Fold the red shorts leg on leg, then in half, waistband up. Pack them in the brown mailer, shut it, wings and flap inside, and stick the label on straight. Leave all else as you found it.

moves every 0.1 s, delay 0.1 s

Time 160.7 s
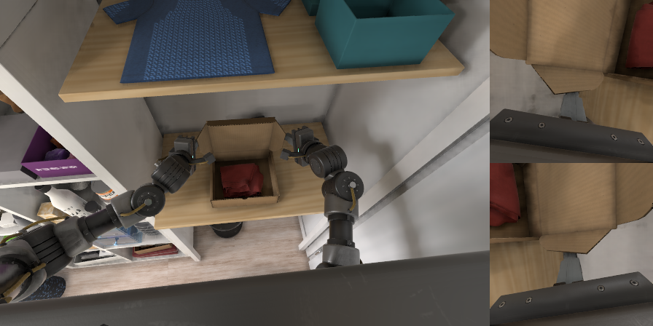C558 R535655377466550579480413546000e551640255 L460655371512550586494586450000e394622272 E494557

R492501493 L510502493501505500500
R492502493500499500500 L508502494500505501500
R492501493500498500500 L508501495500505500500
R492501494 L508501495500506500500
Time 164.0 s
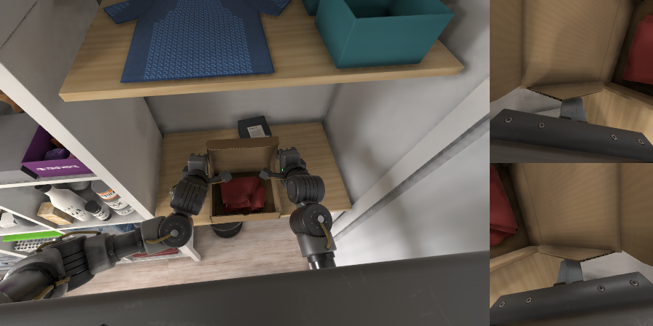C558 R527657361481549585489413548000e551642235 L469658357506550587497587450000e405629268 E494557

hold
hold
R497501497501498500500 L502500496501503500500
R497502495502496501500 L502501495502506499500
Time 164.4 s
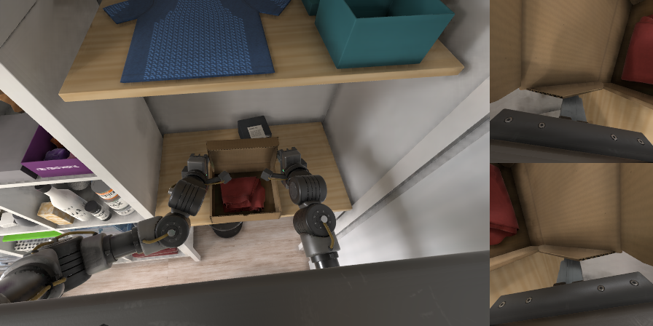C558 R528657361480549585488413548000e552642235 L469658357507550586496587450000e404628268 E494557

R498503493503493501500 L503502493504509499500
R498504492504491501500 L503503491505510499500
R498504492504489502500 L503504490505511499500
R498505491504488502500 L503505489504512499500
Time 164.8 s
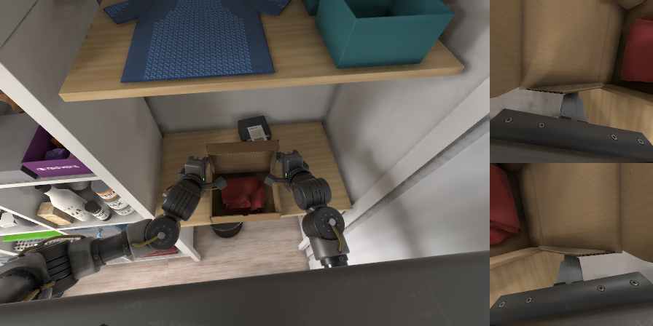C558 R528658359473545585486411543000e559642234 L469658355517546587492589455000e398627265 E494557

R498507489503488501500 L503506488503513499500
R498508488502487501500 L503508487502513499500
R498509487501488501500 L503509486501512499500
R499510486500490500500 L503510486500510500500
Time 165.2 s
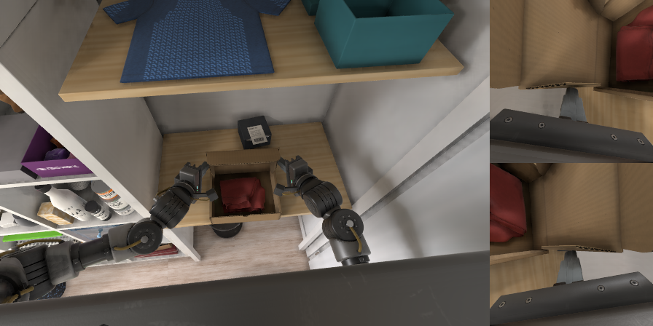C558 R527660355458540581481408536000e572642234 L469660351532541586486591462000e388624262 E494557

R499512486499493499500 L503512485499508501500
R499511487498497499500 L503512486498506501500
R498508491498499499500 L502509490498504500500
hold
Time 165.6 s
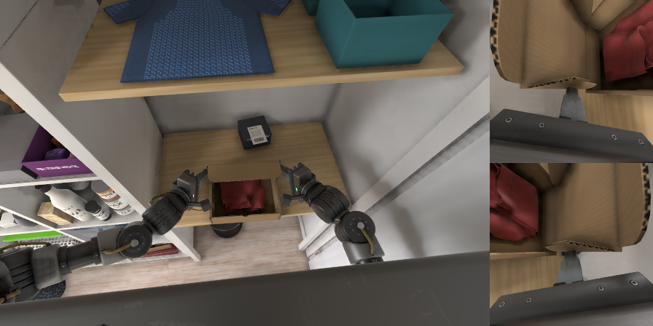C557 R528664350451541577478409534000e579641232 L469664346541541581481591463000e384622261 E494557

hold
hold
R498504497 L502504496e502497510
R498507494 L503507493
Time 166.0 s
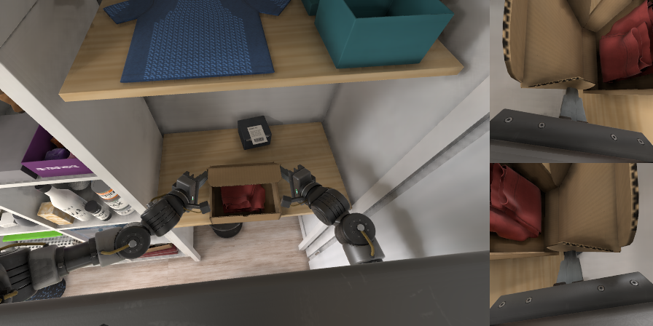C558 R528664349451542576477409535000e579641231 L469665345542542581481591463000e383621260 E494557

R498510491499500499500 L503511491499501501500
R498513489498500499500 L503513489498501501500
R498514489497499498500e494501505 L502515488496501502500
R498514490496499498500 L502515489496501502500
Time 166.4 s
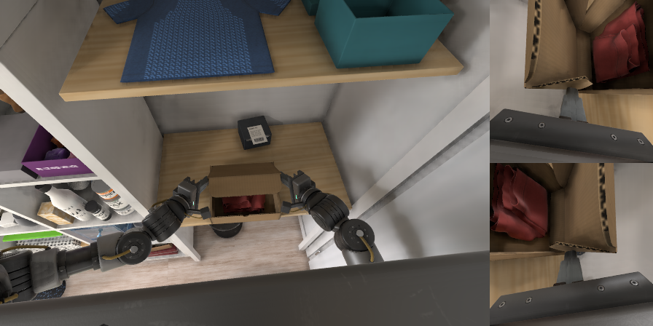C557 R528668346452543576477410536000e578641228 L470669342542543580480590461000e384622259 E494557

R498514492496499498500 L502514491497501502500
R497513493497499498500 L502514493497500501500
R497512496 L502512497497500501500
R497511499498500499500 L502512500
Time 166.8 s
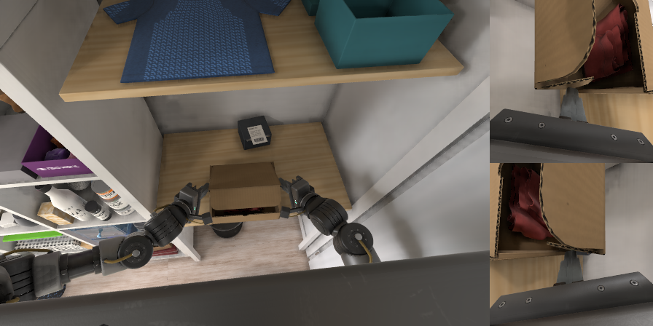C558 R528673343453548574474412540000e577641226 L470674339541548578478588457000e384623258 E494557

R498510504 L502510504499501501500
R497509508 L501509507
R497507511 L501507511
R497505512 L501506512
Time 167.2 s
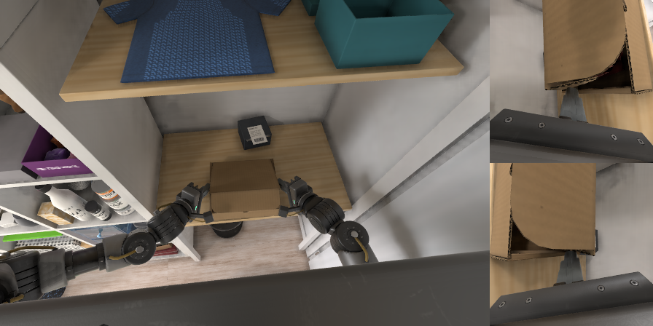C558 R528677345453549573474413542000e577641228 L470678341541550577477587456000e386623259 E494557

R497503510 L501504511
R497502509 L501503509
R497501507 L501502506
R497501505500499500500 L501501504
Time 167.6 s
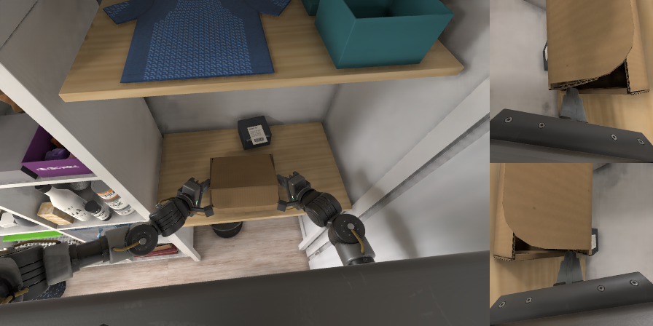C558 R528678350453549573474413542000e576641233 L470679346541550577477587456000e387623262 E494557

L501501502
hold
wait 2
R498503498 L501503498
R498506497 L501506498
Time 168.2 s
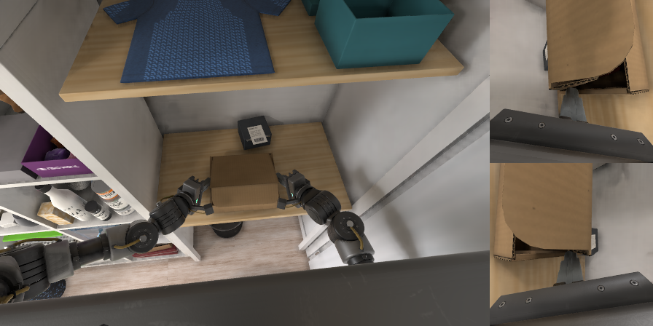C558 R528678351453549573473413542000e576642235 L470679347541550577477587456000e388623263 E494557

R498508497 L502508497
R498508497 L502508497
R498508497 L502508497
R498506497 L502507497
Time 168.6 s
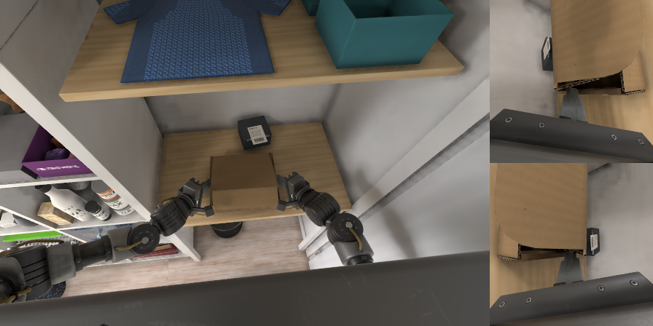C558 R528681350453549573473413542000e576642235 L470681347540550577477587456000e389624262 E494557

R498504498
hold
hold
R497498499 L502499499
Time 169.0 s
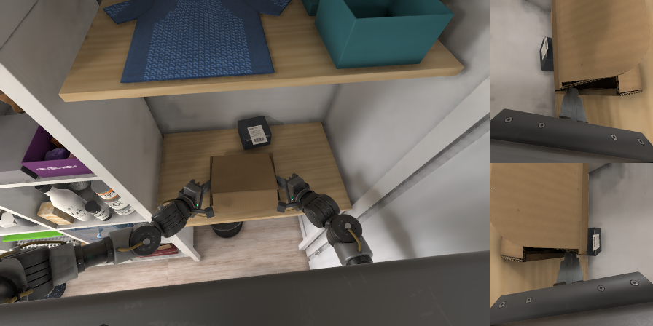C558 R528682350453549573473413542000e576642234 L470683346540550577477587456000e389624262 E494557

R497495500 L501496500
R497493501 L501493500
R497492501 L502492500
R498492501 L502492501
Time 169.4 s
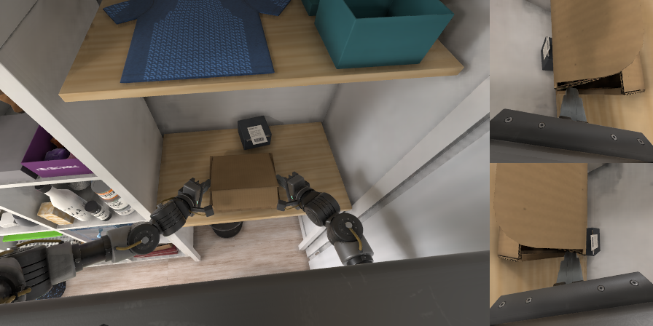C558 R528680350453550573473413542000e576642234 L469681347540550577477587456000e388624262 E494557

R498493501 L502493501
hold
hold
hold
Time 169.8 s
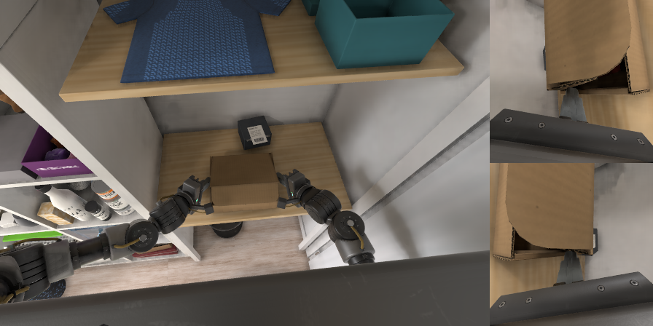C558 R528678351453550573473413542000e577642235 L470678347540550577477587456000e388623263 E494557

L501503499
L500507500
L500510501
L500511501
L500510501
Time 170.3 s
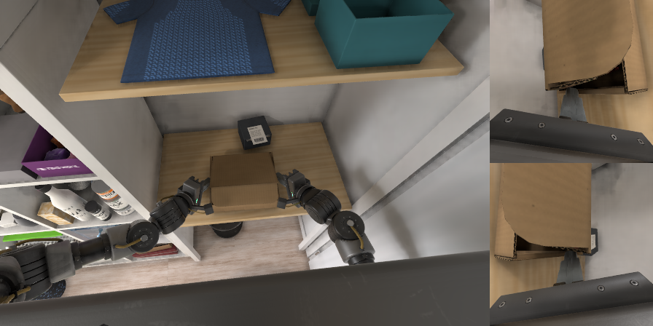C558 R528678351453550573473413542000e577642235 L469681348541550577477587456000e388623263 E494557

L500509501
L500506500
hold
hold
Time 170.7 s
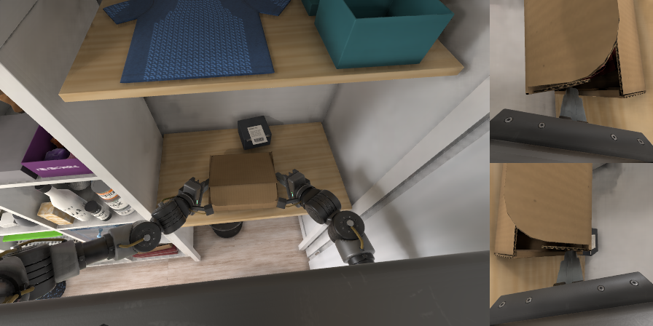C558 R528678351453550573473413542000e577642235 L469684348541550577477587456000e390624263 E494557

hold
L500502499
L500503499
L500504499
L500504499
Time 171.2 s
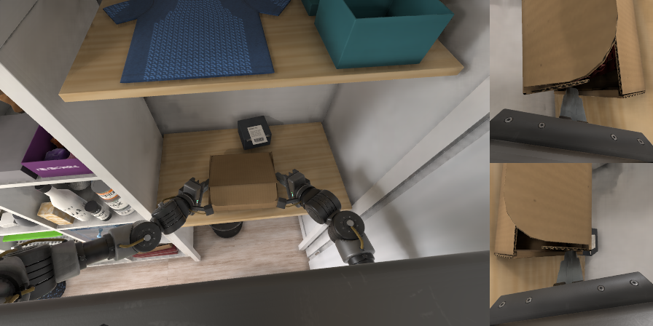C558 R528678351453549573473413542000e577642235 L469684348541550577477587456000e390624263 E494557

L500504499
R498500499 L500505499
L500505499499500500500
hold
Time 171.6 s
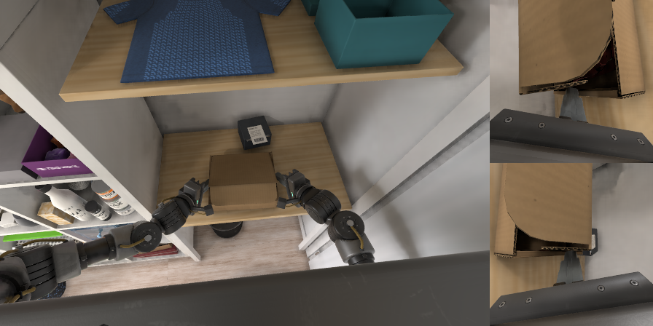C557 R528678351453549573473413542000e577642236 L469685349541549577477587457000e390624263 E494557

L500506499
hold
hold
R502500499
R505498500
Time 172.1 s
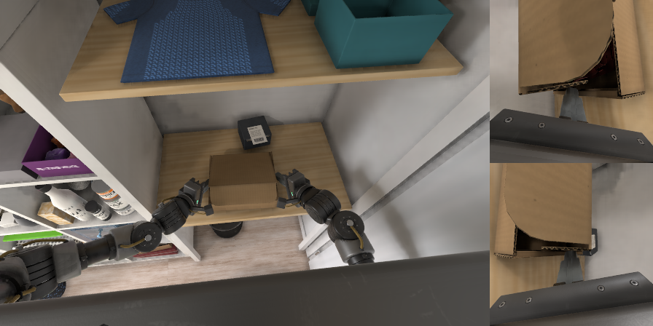C557 R528678351453549573473413542000e576642236 L469685349541549577478587456000e390625263 E494557

R504492499499501499500e498501511
R502486498497502498507e494501510
R500480496495503498500
R501478495495504497500
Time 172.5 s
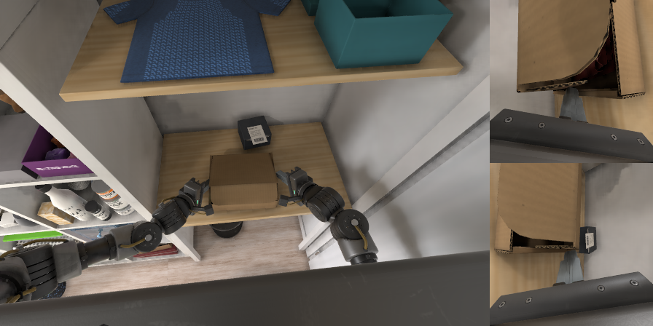C557 R529673351455552572473415545004e577642235 L469685349541549577478587456000e390625263 E494557

R500486496496503498500
R500495498 L499507498
hold
hold
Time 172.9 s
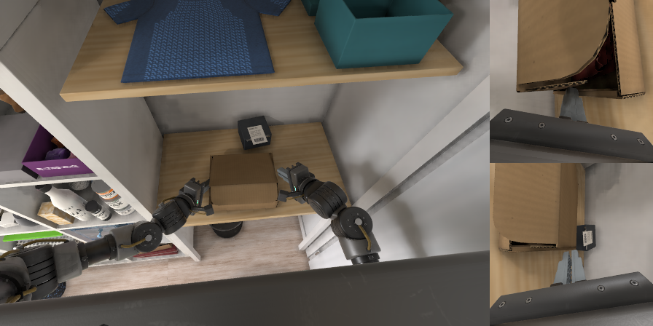C557 R530668350459557571473418550004e576642235 L469685349541549577478587457000e391625263 E494557

hold
hold
hold
R499501500
R498502501
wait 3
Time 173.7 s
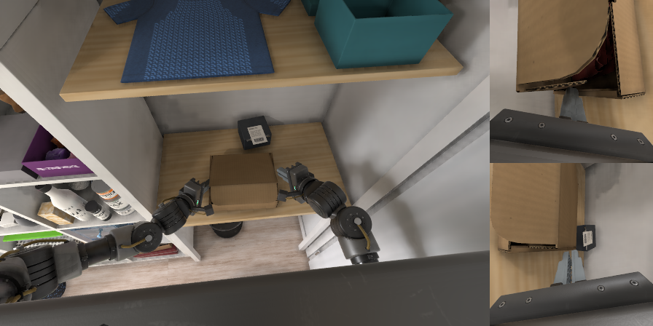C557 R529668350459557571472418549004e576642235 L469685349541549577478587457000e391625263 E494557

R498492496498502500507
R496484492495503500515
R493480489493504500500
R490480488493505500514
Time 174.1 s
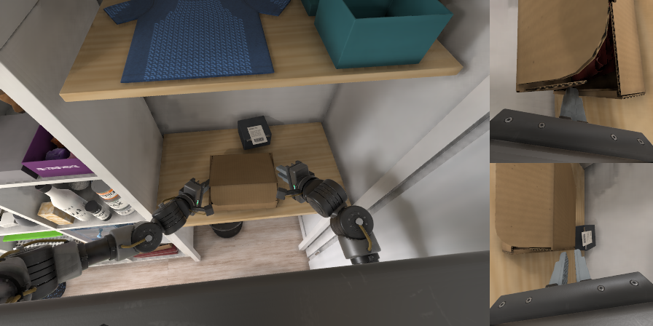C557 R528663348461560570474420554019e575642235 L469685349541549577478587457000e391625263 E494557

R487483486492505501500
R483487485491505503507
R477491483492505505500e475502510
R472494481493504506507e471501504
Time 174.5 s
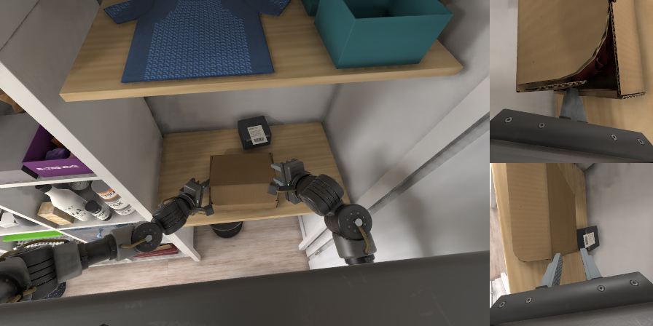C557 R522656342464567565481426565035e570642236 L469685349541549577478587457000e391625263 E494557

R468497480492503506500e470500502
R466499482493503505500e475499502
R466503485495502504500
R468506488497501503504
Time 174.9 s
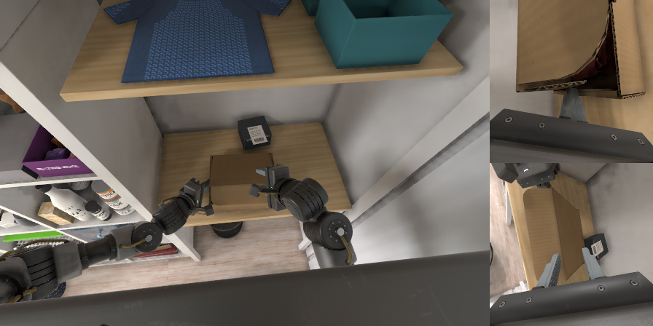C557 R509654334461570560491432573042e560642232 L469685349541549577478587457000e391625263 E494557

R471508490498501502500
R474510491498502502500
R477511493
R481509495499501501500
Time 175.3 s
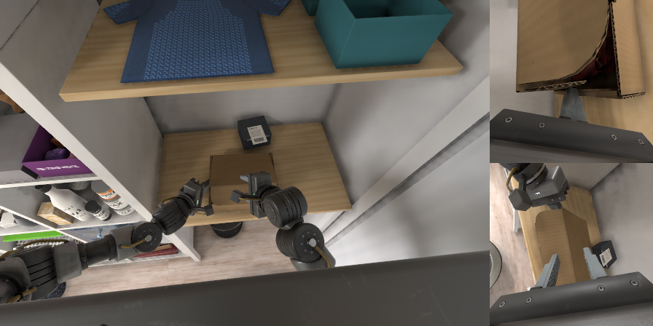C557 R498657330459571558494435575046e562642234 L469685349541549577478587457000e390625263 E494557

R488505497
R494502498
R498500498500501500500
hold
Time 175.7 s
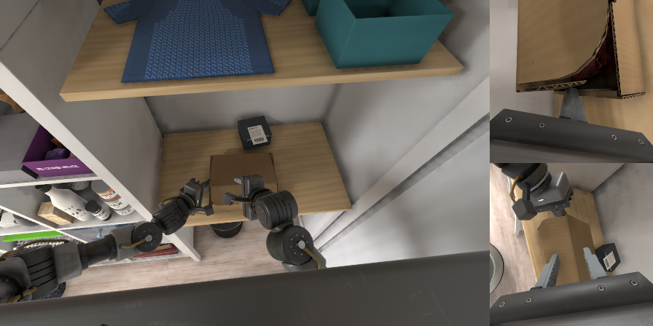C557 R494659330459571558495435576046e561642236 L469685349541549577478587457000e391625263 E494557

hold
R498504501
R498509502
R498512503
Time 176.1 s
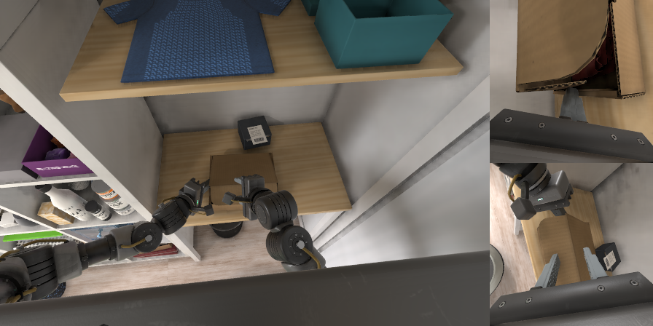C557 R494661331459571558495435576046e561642235 L469685349541549577478587457000e391625263 E494557

R499512503
R499513503
R499513504e489500506
R498512504
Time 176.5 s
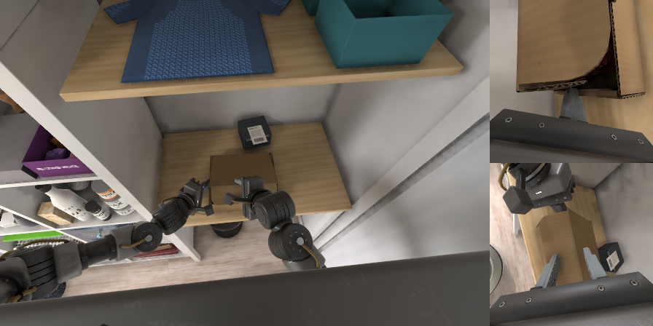C557 R494665332459571558495435576046e560642235 L469685349541549577478587457000e391625263 E494557

R498511505
R499510507
R499509507
R499508507
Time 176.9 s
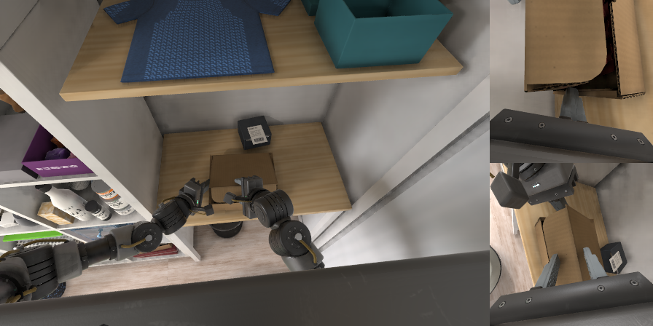C557 R494669335459571558495435576046e558642235 L469685349541549577478587457000e391625263 E494557

R499507507
R499505507
R499504506
R499503505
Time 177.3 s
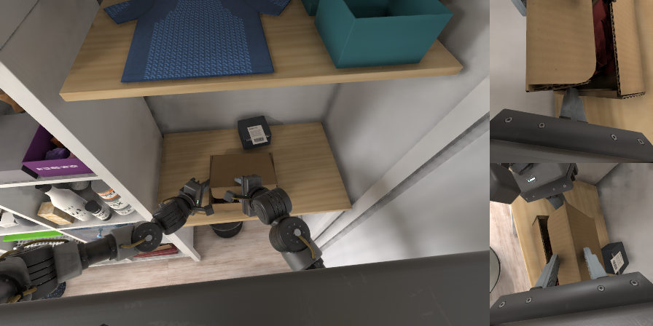C557 R494671337459571557495436576046e558642237 L469685349541549577478587457000e391625263 E494557

hold
hold
hold
R499504501
R499506501
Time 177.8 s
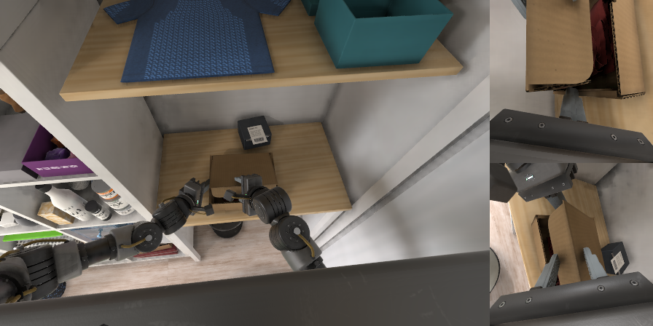C557 R494672337459571557495436576046e558642237 L469685349541549577478587457000e391625263 E494557

R499509500
R499511500
R499512500
R499511500
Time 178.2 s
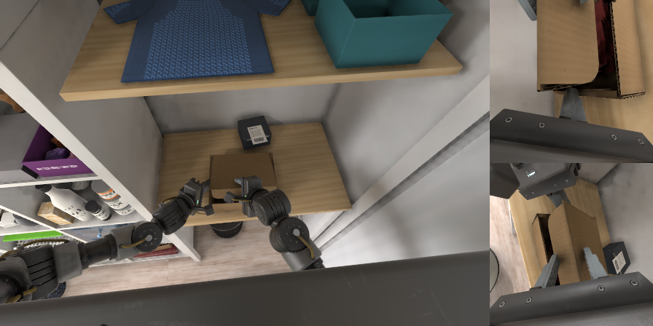C557 R494674337459571558496435576047e558642237 L469685349541549577478587457000e391625263 E494557

R500512499 L500507499
R500512499
R500512500
R499511500
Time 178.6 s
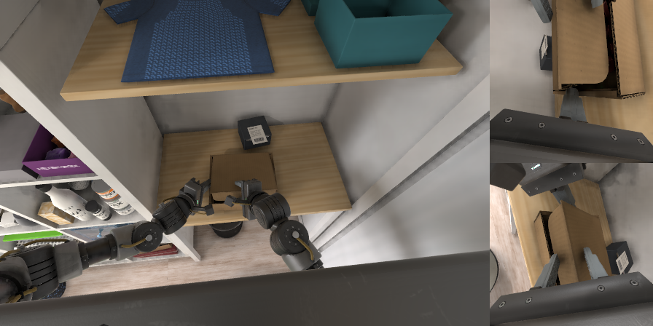C557 R494677336459570558496435576047e559642236 L469685349541549577478587457000e391625264 E494557

hold
hold
hold
hold
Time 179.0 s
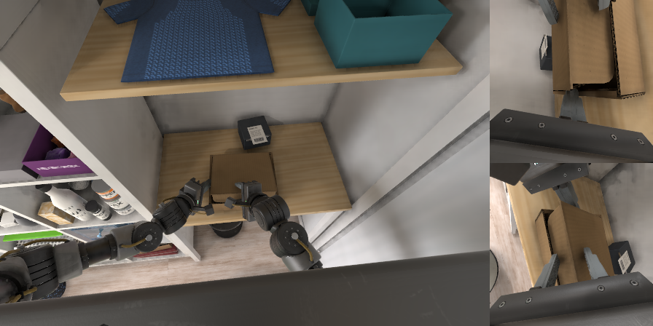C557 R494679336459570559496434575047e559642236 L469685349541549577478587457000e391625263 E494557

R500505501497500499500
R500505500494500499508
R500505499492500499500
R500505498491500499512
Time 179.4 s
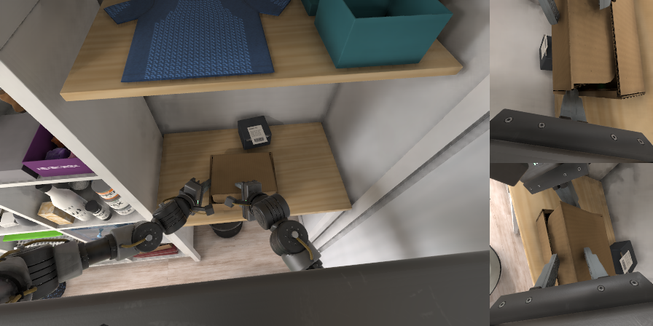C557 R494679336459572556496437578047e558642236 L469685349541549577478587457000e391625263 E494557

R500505497491500499500
R499501498493500499500
R499502498494500499500
R499502498
